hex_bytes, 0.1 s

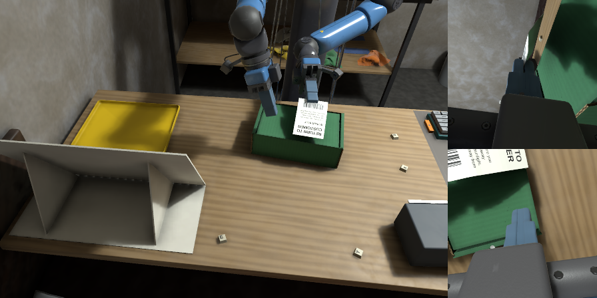R 118 545 695, 31 91 -26, -32 -16 -93, 0. L 232 550 745, -8 12 -99, 3 99 12, 0. Base. Camera 683, 0 70 71, 100 0 0

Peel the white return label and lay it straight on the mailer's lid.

800800800800800800FF98438127C0819807805FFF800800800
